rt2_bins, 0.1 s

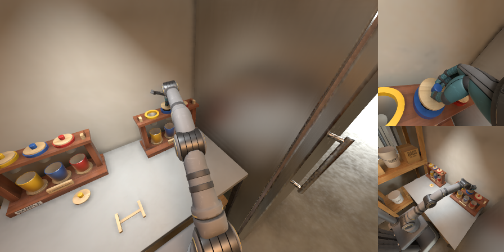R 713 -189 284, 34 13 -93, 70 -69 16, 15, tips 14 24 104, 20 53 105, 6 52 105. Base. Camera 12 112 710, 66 -42 -62, -54 -84 0

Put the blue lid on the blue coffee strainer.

0 127 128 125 130 134 128 254 128 128 128 128 128 128 128 128 128 128 128 128
